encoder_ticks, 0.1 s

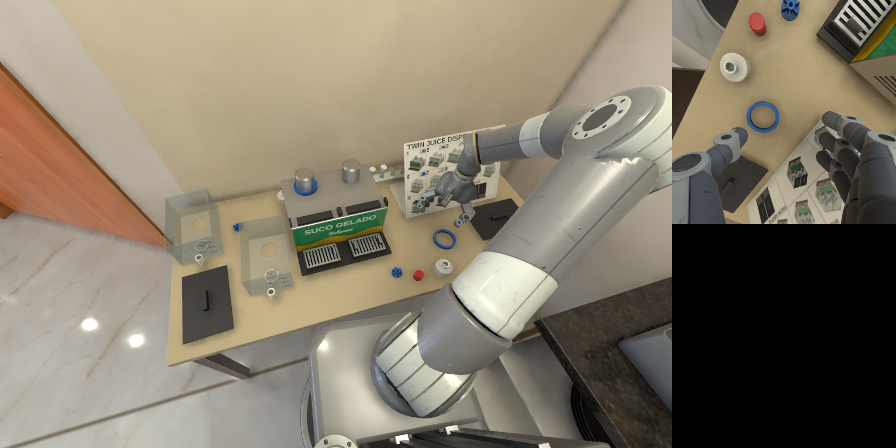R joints 60 45 35 102 -46 50 -61, 524 -299 163, 2 2 -100, 77 64 3, 97, tips 0 -61 176, 30 58 178, 0 59 178, -30 59 178. Torso joints 822. Base. Camera 11 146 920, 56 -8 -82, -15 -99 0
2732,2557,2442,3214,1519,2619,1352,97,0,-61,176,30,58,178,0,59,178,-30,59,178,822,0,0,2048

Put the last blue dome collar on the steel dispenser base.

2741,2608,2409,3192,1501,2581,1337,96,0,-61,176,30,58,178,0,59,178,-30,59,178,822,0,0,2048
